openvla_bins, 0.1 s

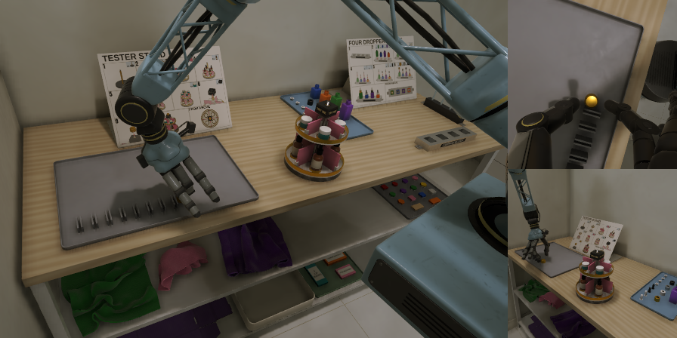R -199 39 946, 17 66 73, 65 48 -59, 41, tips 0 -34 176, 30 124 157, 0 31 178, -30 125 157. Camera 684, 10 -80 -60

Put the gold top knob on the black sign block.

128 128 128 128 128 127 69 128 128 128 128 128 128 128 128 128 128 128 128
